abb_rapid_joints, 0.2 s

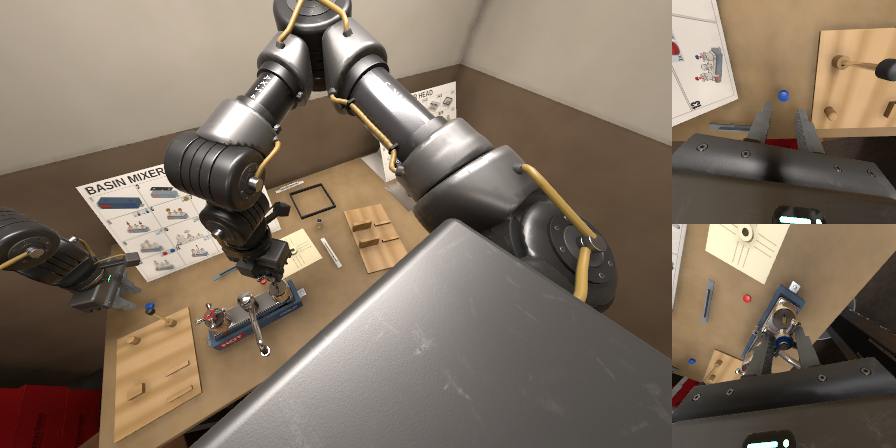R joints 109 9 -106 130 -69 6 86, 365 -76 185, 0 -1 -100, -83 -56 0, 30. L joints 99 18 -128 79 -56 14 -143, 597 220 75, 0 0 -100, -90 44 0, 33. Torso joints 754. Base. Camera 107 -47 643, 47 -40 -79, -65 -76 0
T_ROB_R: MoveAbsJ [108.6,8.5,-105.9,130.1,-68.6,6.1,86.3], vmax, fine, tool0;
T_ROB_R: g_MoveTo 29.8;
T_ROB_L: MoveAbsJ [98.6,17.9,-128.2,79.0,-56.3,14.4,-143.4], vmax, fine, tool0;
T_ROB_L: g_MoveTo 32.5;
Set_torso [754.3];
Set_base [0.0,0.0,0.0];

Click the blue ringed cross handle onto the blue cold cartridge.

T_ROB_R: MoveAbsJ [108.0,8.3,-106.1,130.2,-68.5,5.1,86.5], vmax, fine, tool0;
T_ROB_R: g_MoveTo 20.1;
T_ROB_L: MoveAbsJ [98.6,18.1,-128.2,79.2,-56.3,14.3,-143.3], vmax, fine, tool0;
